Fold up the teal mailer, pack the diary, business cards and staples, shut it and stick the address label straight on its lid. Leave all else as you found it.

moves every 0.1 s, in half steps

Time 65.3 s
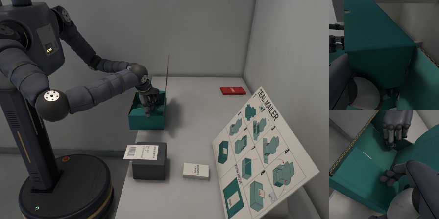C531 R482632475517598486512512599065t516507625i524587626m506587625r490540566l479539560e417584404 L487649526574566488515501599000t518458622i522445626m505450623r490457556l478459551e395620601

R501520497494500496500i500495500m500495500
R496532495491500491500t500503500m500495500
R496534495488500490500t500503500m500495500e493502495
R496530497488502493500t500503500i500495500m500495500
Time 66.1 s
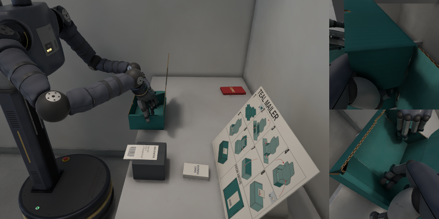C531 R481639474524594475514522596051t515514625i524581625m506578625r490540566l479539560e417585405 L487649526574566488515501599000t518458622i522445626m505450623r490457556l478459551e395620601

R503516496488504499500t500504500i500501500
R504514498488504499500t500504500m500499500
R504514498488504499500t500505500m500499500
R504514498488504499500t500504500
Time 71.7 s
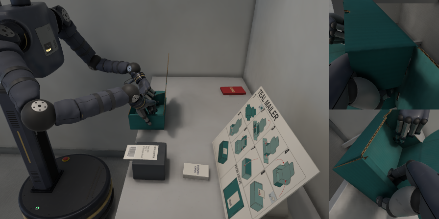C531 R482645472533594494509503600005t515542624i522561623m506562623r489544556l478542551e408589399 L487649526574566488515500599000t518458622i522446626m505450623r490457556l478459551e395620601

R500542504t500499500i500502500m500502500 L502508499
Rt500500499i500504500m500504500r500501501 L502502499
R498538496t500501499i500505501m500505501r500500501 L502502499
Ri500502500m500502500
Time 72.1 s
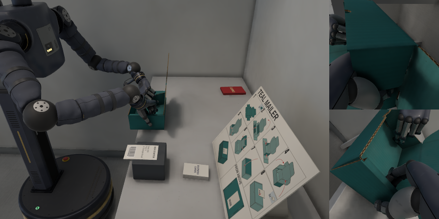C531 R482645473534594495509502600015t515535625i522565623m506566623r490544554l478542551e408590400 L487649526574567488516500599000t519458622i522446626m505450623r490457556l478459551e395620601

Rt500503498i500499500m500499500r500501503
R496536493t501504498i500496500m500496500r500501504 L503502496
Rt501505498i500494500m500496500
Rt501506498
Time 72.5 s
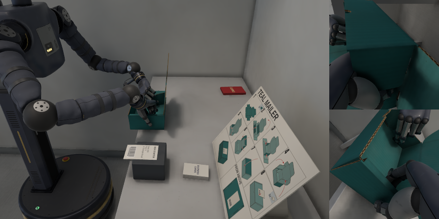C531 R482646473534594495509502600012t515535624i522561624m506563623r490543554l478542551e408590400 L487649526574567488516500599000t519458622i522446626m505450623r490457556l478459551e395620601

Rr499502505
R496530493t501507498 L504504498
R496524493497502508500
R497516495t501507498 L504502498
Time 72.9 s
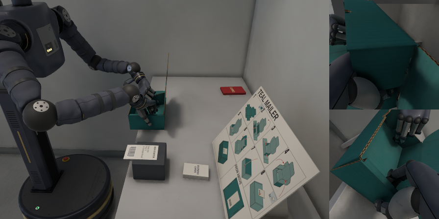C531 R482645473533594494510503599009t515537624i522560623m506562623r489544556l478542551e408590400 L487649526574567488516500599000t519458622i522445626m505450623r490457556l478459551e395620601

R498510496496502506500t500507498r500502504
R499504498r500501504
R499498498495500504500
R500496500497500504500
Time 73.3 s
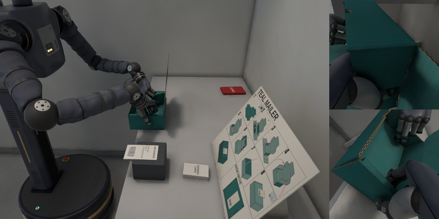C531 R482645472531595491510506599008t515539623i523561624m506562623r489545559l478542551e409589400 L488649526574567488516500599000t519458622i522446626m505450623r490457556l478459551e395620601

Rr500500501 Lt500474487i497519491m500511493
Ri499499499r501500500 Lt499479491i498516493m500508495
Ri499498499r500500499
Rr500499499 Lt499473487i494518492m502509495
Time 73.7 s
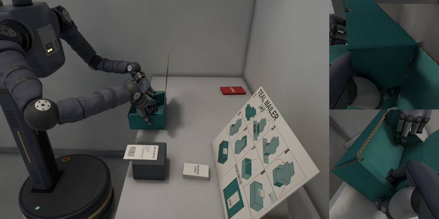C531 R482644472531595491510506599008t515538623i522561623m506562623r489546559l478542551e409589400 L488649526574567488516500599000t520459622i524446626m506450623r490457556l478459551e395620601

R500500500i500498499r500499499 Lt499470484i495520490m500512493
R499500503492502502500t500497501i502506502m500499502r501495508l501497509 Lt499469483i494521490
R499502507472508502500t500496501 Lt498468482m499511493
R500504509460514504500r500497506 Lm501512492
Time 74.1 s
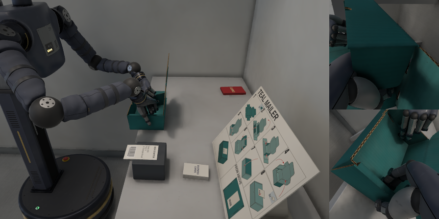C531 R482644473529593478514519597013t515535624i523566625m506561625r490540565l479539559e412588402 L488649526573567488516500599000t519458622i523445626m504450623r490457556l478459551e395620601

R502508508453516505500m500496501
R503506505462512503500i500501500
R503502501480506501500m500495500
Rt501514496i499494499m500495497r500500499l500500499
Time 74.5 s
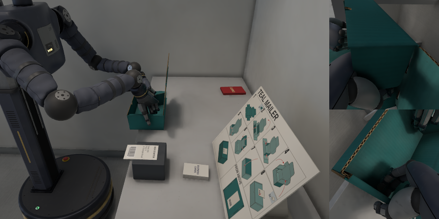C531 R482645473525587457520539590016t515532625i524567625m506560626r490540566l479539560e420587409 L488649526573567488516500599000t519458622i522445626m505450623r490457556l478459551e395620601

Rt503529488i498487496m500489493r500500497l500500497
Rt505539480i498481493m499482489l501500497
Rt504533483i498486495m499479489r500500497
Rt503531484i499488495r500500497l501501497
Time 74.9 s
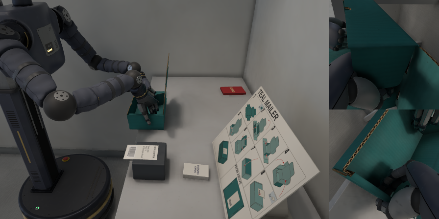C531 R481645473526587458519538590006t515539623i522559623m501561625r490540562l479539557e419587409 L488649526573567488516500599000t519458622i522445626m505450623r490457556l478459551e395620601

R501500502e508492503
R503500501t505532483i499490496r500500497
R503500501496504500500m506479489r500501497l500500498
R503498501
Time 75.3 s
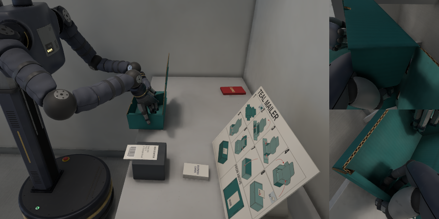C531 R481644473526587458519538591006t516539623i523559623m500561625r490541559l479540554e420586408 L488649526573567488516500599000t519458622i522445626m505450623r490457556l478459551e395620601

Rt502531484i498489496r500501497l500501498
R503500501
R502500499
R502498499t501531484r500501499l500501499
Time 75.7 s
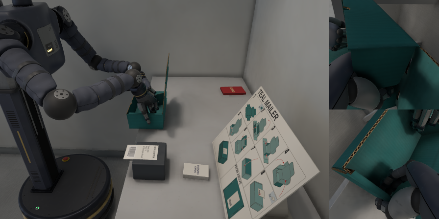C531 R482644473526587458520538590006t517539623i522559623m504561625r490542557l478541552e420585408 L488649526573567488516500599000t519458622i522445626m505450623r490457556l478459551e395620601

hold
R502498499
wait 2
R500500500t500530484r499501499
hold
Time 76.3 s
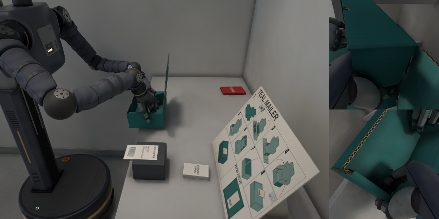C531 R482643473526587458520538590006t516539623i522559623m504561625r490543556l478542551e420585408 L488649526573567488516500599000t519458622i522445626m505450623r490457556l478459551e395620601

hold
hold
R501504497512498501500
R500504496526492498500
R499504494532490498500
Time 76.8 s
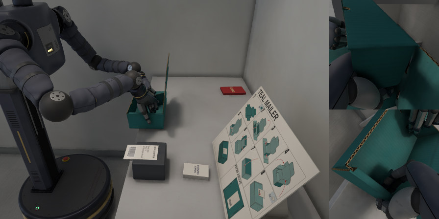C531 R481644473527589464518532593005t515539623i522559623m505560625r489543556l478542551e417586405 L488649526573567488516501599000t519458622i522445626m505450623r490457556l478459551e395620601

R500504496532490498500
R503508496528494498500
R501512497519496498500t501528485i499488495 Lt499470483i496522489
R500514500513496498500
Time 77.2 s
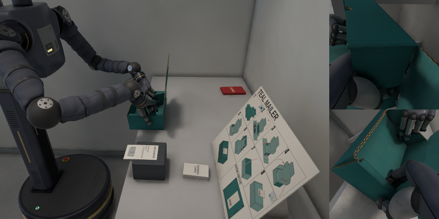C531 R482645472531594488512509599003t515540622i522558623m505558624r489544555l478542551e410588400 L488649526573567488516500599000t519458622i523445626m505450623r490457556l478459551e395620601

R500520500507498501500
R499528498505500502500
R499536498505500502500t501531484i499491496m500484490
R498542496505498502500t505533483i499491496m500486492
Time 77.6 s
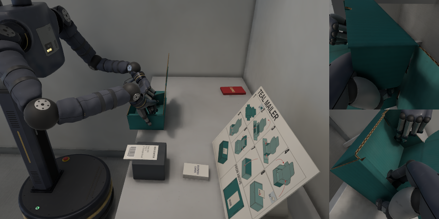C531 R482645473532594492510505599003t515538623i522556623m505556624r489544555l478542551e409589400 L487649526574567488515500599000t519458622i525446626m505450623r490457556l478459551e395620601

R500548496
R498550496503500505500
hold
R497548495
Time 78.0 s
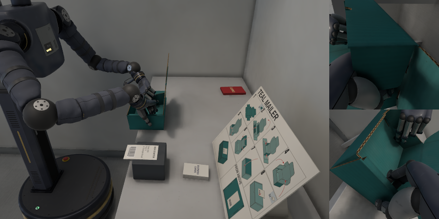C531 R482646473534594494509503600003t515537623i523555622m504555623r489544555l478542551e409589400 L487649526574567488515500599000t519458622i525446626m505450623r490457556l478459551e395620601

hold
Rt503527488i499494498m501490495
R497550495t501509497i500498499m500497498
R497552495t500499500i500501500m500501500
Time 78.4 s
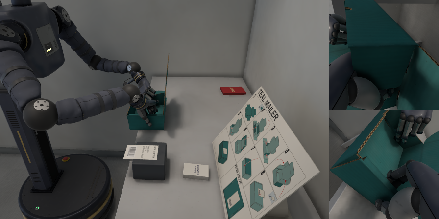C531 R482646473534594494509503600004t515536623i523555622m505555623r489544554l478542551e409589400 L487649526574567488515500599000t519458622i525446626m505450623r490457556l478459551e395620601

Rt500499500i500503500m499503500
Rt500500499i500505501m499505501 Li494523488
Rt500500499i500505501m499505501
Rt500497500i501506502m501506501r500501507l501498504
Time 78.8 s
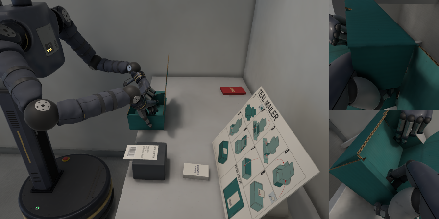C531 R482647474534594495509502600013t515530624i523559623m504559624r489543552l478542551e409590400 L487649526574567488516501599000t519458622i523446626m505450623r490457556l478459551e395620601

Rt501497500m502506501r501498510l500499503
Rt501497501i501504502r501498515l501498506 Li496522489
R505504497500500500500m501503501l501500503
Ri500502501r500499515l501500503
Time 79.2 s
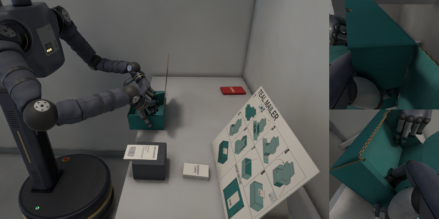C531 R482646474535594495509502600023t515527624i524565625m506565625r490541556l478540556e409590400 L487649526573567488516500599000t519458622i523446626m505450623r490457556l478459551e395620601

Rt500501500r500502514l501500502
Rl500500502
Rr500502512
R500520500r499502510l500499501
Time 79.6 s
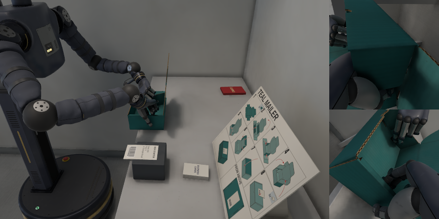C531 R483645474536593496509501600023t516527624i524566625m506566625r491540567l478540559e408590400 L487649526574567488516500599000t519458622i523446626m505450623r490457556l478459551e395620601

R500520500r499502509
R504502498500500500500r499502508
hold
Rr500501503
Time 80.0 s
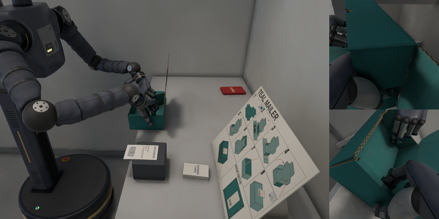C531 R484644474537593496509500600023t516528624i524566625m506566625r490541574l478539559e408590399 L487649526573567488516500599000t519458622i523446626m505450623r490457556l478459551e395620601

R500506500r500500499
Rr500500498
Rr500499497
Rt499500500r500499497
Rt499496500i500504500m500504500r500498498 Lt498476488i497517492m500510494
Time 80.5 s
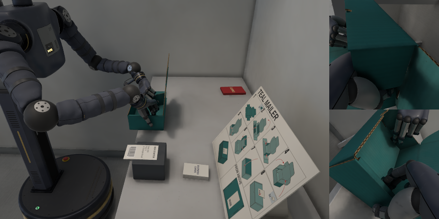C531 R484645474536593496509501600024t515527625i524566625m506566625r490541572l478539559e408590400 L487649526573567488516500599000t519458622i523446626m505450623r490457556l478459551e395620601

R499500498t499486500i500513500m500512500r500498498 Lt499492497i499506498m500503498
Rt500477499i500520500m500520500r500499498 Lt500501500i499499500m500499500
R500502500t500481500i500519500m500519500r500499498 L501504502t500502500i499498500m501498500
Rr500500498 Lt500503500i499497500m500497500
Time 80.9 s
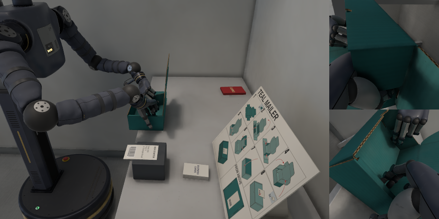C531 R483645474536593496509501600063t515507624i524585626m506585626r490540570l478539559e408590400 L487649526573567488516501599000t519460623i523444626m504447624r490457556l478459551e395620601

Rt500497500r500500498 Lt500504500i500496500m500496500
Rm500501500r500500497 Lt498514501i500487499m500486501r500502504l500500503
Rr501500497 Lt497522501i500484499m501479501r500501503l500501503
Rr501501497 Lt497527501i500477499m501473501r500502507l501502506
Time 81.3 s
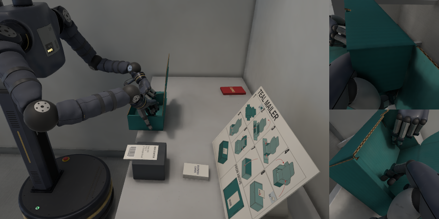C531 R483645474536593496509501600070t515504624i524589626m506589625r490540567l478539559e408590400 L487649526573567488516500599017t518469623i523435626m504438624r490458558l478459552e395620601

Lt498520501i501481500m501480501r500501504l500501503
Lm501488500r500500504
Rr499500500 Lr500500502l500500502
Rr499499501 Lr500500502
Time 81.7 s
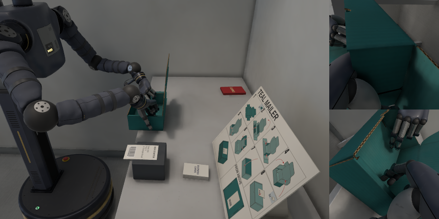C531 R483645474536593496509501600070t515504624i524589626m506589625r490541565l478539559e408590400 L488649526573567488516500599064t515493624i524414625m506414625r490459564l478460557e395620601

Lr500500502
Lr500500502l500500501
Lr500501501l501500501
Lr500501501
hold
Ll500501501
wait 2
R499498498r501500501
R497498499
R497498499
